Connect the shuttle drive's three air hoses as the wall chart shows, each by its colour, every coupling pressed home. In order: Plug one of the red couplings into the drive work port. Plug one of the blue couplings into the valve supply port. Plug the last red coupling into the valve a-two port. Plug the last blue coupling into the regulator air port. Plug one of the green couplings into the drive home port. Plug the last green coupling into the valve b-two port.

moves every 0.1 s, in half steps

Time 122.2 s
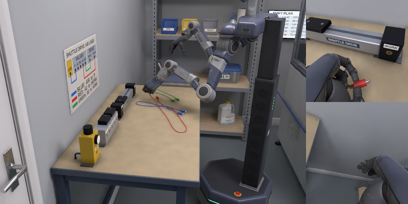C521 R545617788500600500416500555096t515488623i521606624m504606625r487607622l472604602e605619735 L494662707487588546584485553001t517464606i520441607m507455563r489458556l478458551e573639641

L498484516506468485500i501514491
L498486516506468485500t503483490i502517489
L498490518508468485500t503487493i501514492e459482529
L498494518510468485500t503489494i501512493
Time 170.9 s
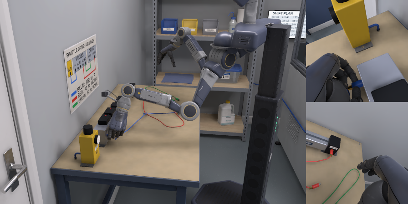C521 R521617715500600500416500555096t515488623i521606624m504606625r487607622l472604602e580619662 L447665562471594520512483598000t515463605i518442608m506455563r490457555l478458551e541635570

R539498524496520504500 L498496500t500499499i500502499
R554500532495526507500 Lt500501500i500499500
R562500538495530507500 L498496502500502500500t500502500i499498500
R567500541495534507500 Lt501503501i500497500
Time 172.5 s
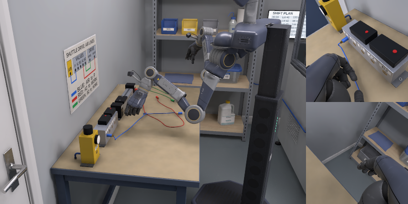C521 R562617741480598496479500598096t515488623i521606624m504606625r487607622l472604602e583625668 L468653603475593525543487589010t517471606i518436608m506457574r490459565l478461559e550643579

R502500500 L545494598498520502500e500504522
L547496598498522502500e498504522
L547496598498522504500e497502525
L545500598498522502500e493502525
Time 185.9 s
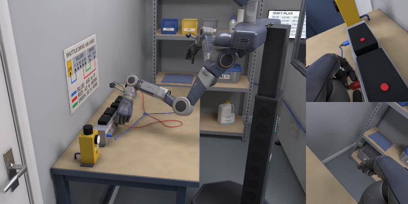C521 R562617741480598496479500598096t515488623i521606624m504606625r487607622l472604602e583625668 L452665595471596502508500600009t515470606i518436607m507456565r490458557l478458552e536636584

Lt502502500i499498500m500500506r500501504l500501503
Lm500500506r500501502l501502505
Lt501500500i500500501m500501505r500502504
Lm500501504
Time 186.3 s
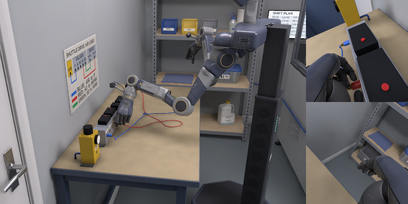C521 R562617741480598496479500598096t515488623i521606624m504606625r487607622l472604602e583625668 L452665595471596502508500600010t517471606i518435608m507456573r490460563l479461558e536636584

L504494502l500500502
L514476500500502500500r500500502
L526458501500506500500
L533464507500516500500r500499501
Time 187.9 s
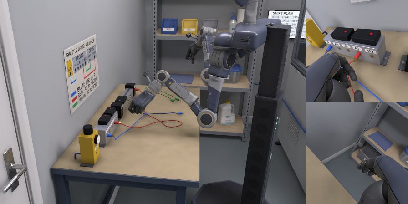C521 R562617741480598496479500598096t515488623i521606624m504606625r487607622l472604602e582625668 L478654608482595525581500559010t517471606i518435608m507457574r490460566l478461559e565649579

L534494518502536500500
L534494518502536500500
L534496518502538500500
L534498518502538500500
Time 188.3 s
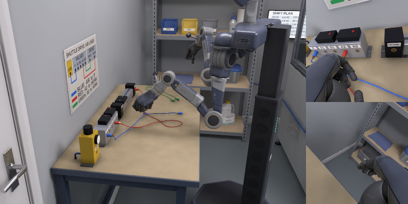C521 R562617741480598496479500598096t515488623i521606624m504606625r487607622l472604602e582625668 L485653612490595530594499534010t517471606i518435608m507457574r490460566l478461559e574651583

L534498518500536500500
L534498518500536500500
L534500518502536500500
L534502516502536500500
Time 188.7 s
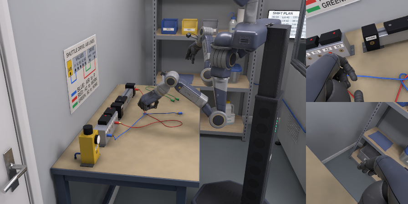C521 R562617741480598496479500598096t515488623i521606624m504606625r487607622l472604602e582625668 L492653616498595532600499510010t517471606i518435608m507457574r490460566l478461559e580652587

L532502517502536500500
L532502521502536500500
L534504520500536500500
L534504518500536500500
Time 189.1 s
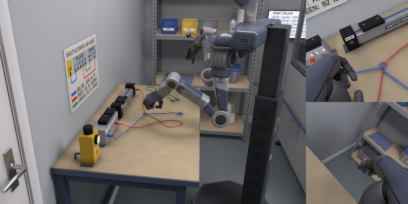C521 R562617741480598496479500598096t515488623i521606624m504606625r487607622l472604602e582625668 L499654620507595532598499482010t517471606i518435608m507457574r490460566l478461559e583652590

L534504518502536500500
L534504518502536498500
L534506518500536498500
L532506521500536500500
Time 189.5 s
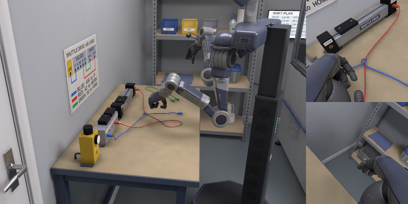C521 R562617741480598496479500598096t515488623i521606624m504606625r487607622l472604602e582625668 L508655625517594529588499452010t517471606i518435608m507457574r490460566l478461559e583652590

L532506521502536500500e494498485
L534506520502536498500e492498483
L534508518502536498500
L534508520502538500500
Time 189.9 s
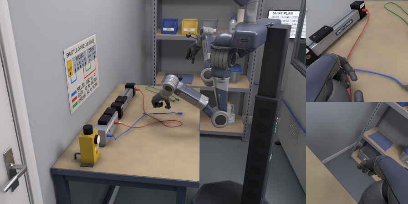C521 R562617741480598496479500598096t515488623i521606624m504606625r487607622l472604602e583625668 L514657629524594525573499432010t517471606i518435608m507457574r490460566l478461559e582652588

L534508520500536500500
L534508520500536498500
L532508521502536498500
L534510520502536500500
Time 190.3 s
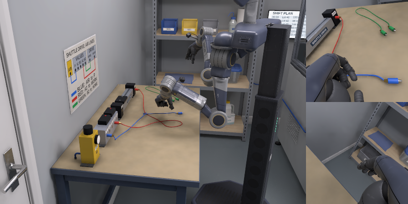C521 R562617741480598496479500598096t515488623i521606624m504606625r487607622l472604602e583625668 L522659634531594516548499413010t517471606i518435608m507457574r490460566l478461559e580652586

L534510520500536500500
L534510520502536498500
L534510518502534498500
L530508517500530500500e482496482
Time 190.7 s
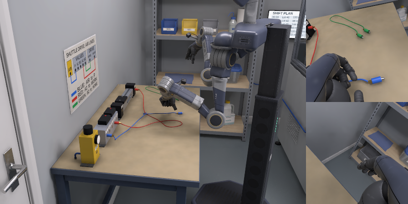C521 R562617741480598496479500598096t515488623i521606624m504606625r487607622l472604602e583625668 L530662638535593508523499403010t517471606i518435608m507457574r490460566l478461559e577651584

L526506517500528500500
L521506512502522500500
L517504508502514500500
L511502505500508500500
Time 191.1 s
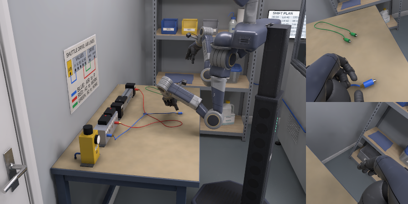C521 R562617741480598496479500598096t515488623i521606624m504606625r487607622l472604602e582625668 L533663640536593503508500400010t517471606i518435608m507457574r490460566l478461559e574651581

hold
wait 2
L502498500
L507506505500498500500
L514520515500496500500
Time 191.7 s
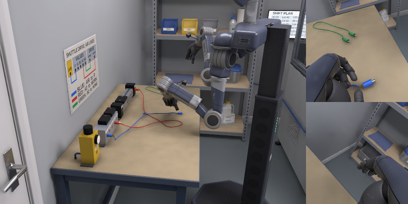C521 R562617741480598496479500598096t515488623i521606624m504606625r487607622l472604602e582625668 L534664641536593502508499400010t517471606i518435608m507457574r490460566l478461559e575651582

L518532520502496500500
L518536516502496500500
L513534511
L507530505
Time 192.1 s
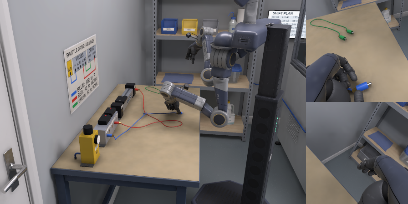C521 R562617741480598496479500598096t515488623i521606624m504606625r487607622l472604602e582625668 L537670644537593505511500401010t517471606i518435608m507457574r490460566l478461559e584652591

L502524500
hold
L502502500
Lt500497500i500504500
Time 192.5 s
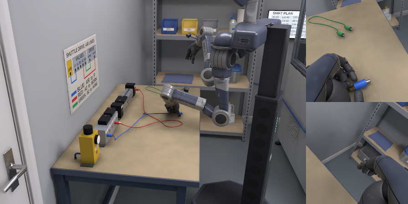C521 R562617741480598496479500598096t515488623i521606624m504606625r487607622l472604602e582625668 L537675645537593504511500401010t517471606i518435608m507457574r490460566l478461559e586652593

Lt500495500i500505500
Li500505500
Li501505500
Lt500501500i500503500
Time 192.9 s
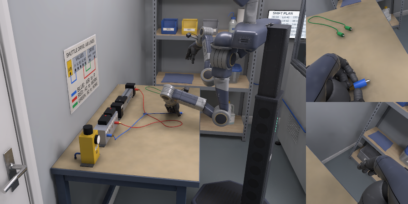C521 R562617741480598496479500598096t515488623i521606624m504606625r487607622l472604602e582625668 L537675645537593504511500401004t517467606i518440608m507457574r490460566l478461559e586652593

Lt502494496i502509495m500500499r500500499l501500499
Lt503482489i504517487m500500497r500500497l501500497
Lt504474482i506523481
Li505522483m500500497r500500497l501500497
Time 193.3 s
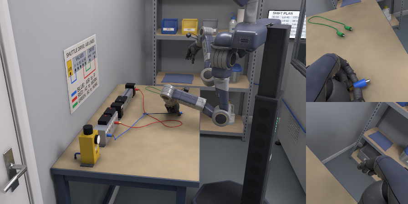C521 R562617741480598496479500598096t515488623i521606624m504606625r487607622l472604602e582625668 L537675645537593504511500401000t518465605i519443607m507457572r490460564l479461557e586652593

Lt504474483i506524483m500500497r500500497l501500498
Li506524482m500500497l500500498
Li506525481m500500497r500500497l500500498
hold
Lt503475482m500500497r500499497l500499498
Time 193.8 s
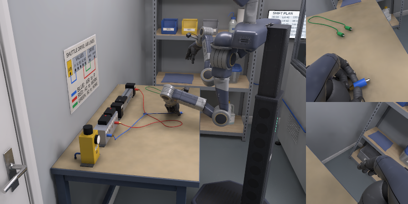C521 R562617741480598496479500598096t515488623i521606624m504606625r487607622l472604602e582625668 L537675645537593504511500401000t518464605i518443608m507456567r490460560l479461554e586652593

hold
Lm500500497l500499498
L502500498m500499498r500499499
hold
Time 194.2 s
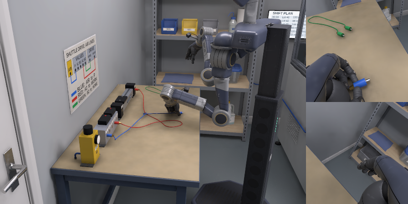C521 R562617741480598496479500598096t515488623i521606624m504606625r487607622l472604602e582625668 L537675645537593504511500401000t518464605i518442608m507456564r490459558l478459552e586652593

hold
Lm500499499r499499499l500499499
hold
L502486498500498500500
L502460496
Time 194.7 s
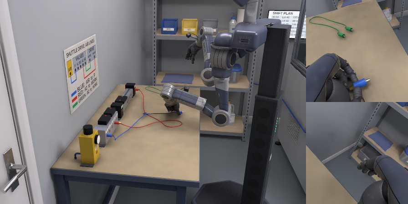C521 R562617741480598496479500598096t515488623i521606624m504606625r487607622l472604602e582625668 L537674645537593505512500401000t518464605i518442608m507455563r490458556l478458551e586652593

L494448485500492500500
L482456466500478500500
L474470448500466500500
L472480443500464500500
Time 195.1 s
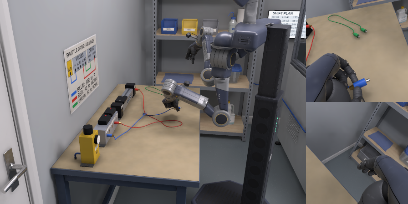C521 R562617741480598496479500598096t515488623i521606624m504606625r487607622l472604602e582625668 L533664638535593510527500404000t518464605i518442608m507455563r490458556l478458551e585652592

L472484443498464500500
L470486443498464500500
L472486443498464500500
L472484443498464500500
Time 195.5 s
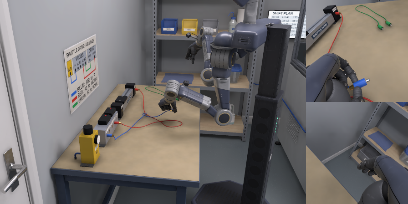C521 R562617741480598496479500598096t515488623i521606624m504606625r487607622l472604602e582625668 L525661624530593520556500417000t518464605i518442608m507455563r490458556l478458551e587652596

L472484443500462500500
L472484443500462500500
L472486443498464500500
L470486443498464502500
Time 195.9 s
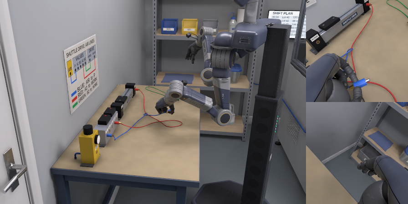C521 R562617741480598496479500598096t515488623i521606624m504606625r487607622l472604602e582625668 L518657611523593527577499437000t518464605i518442608m507455563r490458556l478458551e586652595

L470486443498462502500
L472488445498464500500
L472488443498464500500e487500495
L472490443500462500500e488500497
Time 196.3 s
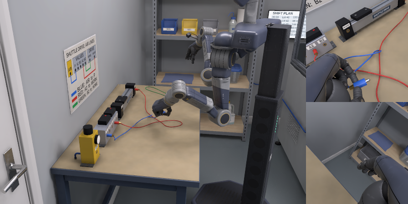C521 R562617741480598496479500598096t515488623i521606624m504606625r487607622l472604602e583625668 L511655599515593532592499461000t518464605i518442608m507455563r490458556l478458551e583652593

L472492445500462500500
L472492443498462500500
L472494445498464502500
L472496445498464502500
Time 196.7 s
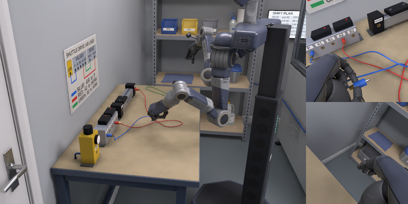C521 R562617741480598496479500598096t515488623i521606624m504606625r487607622l472604602e583625668 L503654586505594535599499489000t518464605i518442608m507455563r490458556l478458551e581652591

L472496445498462500500
L474496444498462500500
L474498444498462500500
L472500445498462500500
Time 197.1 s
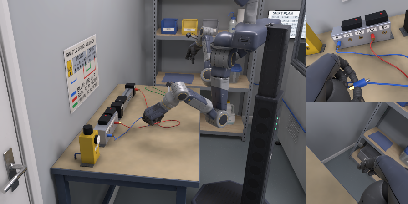C521 R562617741480598496479500598096t515488623i521606624m504606625r487607622l472604602e583625668 L496653573495594534598499518000t518464605i518442608m507455563r490458556l478458551e579652588

L472502447498464500500
L472502447498464500500
L472502445498462502500
L472504445498462502500e492496481
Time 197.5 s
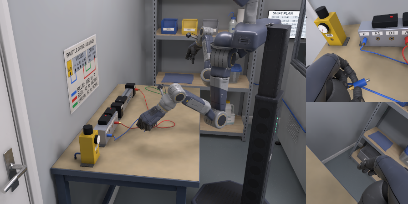C521 R562617741480598496479500598096t515488623i521606624m504606625r487607622l472604602e583625668 L489654561485594531589499545000t518464605i518442608m507455563r490458556l478458551e577651585

L472506447498462500500
L472508447498462500500
L470508447498464500500
L472508447500462500500
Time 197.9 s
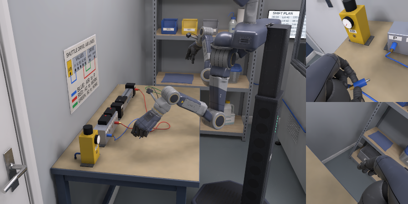C521 R562617741480598496479500598096t515488623i521606624m504606625r487607622l472604602e582625668 L482657548478594525573499569000t518464605i518442608m507455563r490458556l478458551e574650580

L472508447500462500500
L472508447498464500500
L472508447498464500500
L472508447498462500500
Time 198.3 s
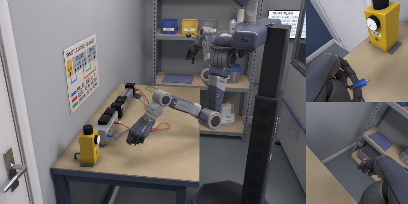C521 R562617741480598496479500598096t515488623i521606624m504606625r487607622l472604602e582625668 L474659536472594517550499587000t518464605i518442608m507455563r490458556l478458551e568648576

L472510447498462500500
L470508449498462500500
L471508451498466500500e465480474
L473510457498470500500e467480475
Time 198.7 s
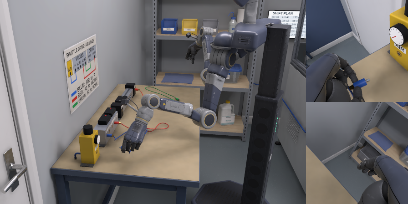C521 R562617741480598496479500598096t515488623i521606624m504606625r487607622l472604602e582625668 L468661526469595510528499596000t518464605i518442608m507455563r490458556l478458551e560645571

L476514466498476500500
L476520482500484500500
L481518494500492500500
hold
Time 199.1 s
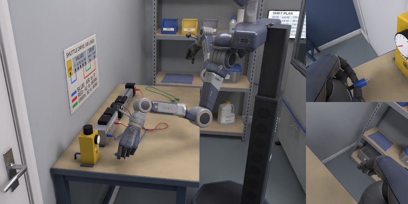C521 R562617741480598496479500598096t515488623i521606624m504606625r487607622l472604602e583625668 L462666520469595505515499599000t518464605i518442608m507455563r490458556l478458551e554642568

L502500502
hold
hold
hold
L483498506
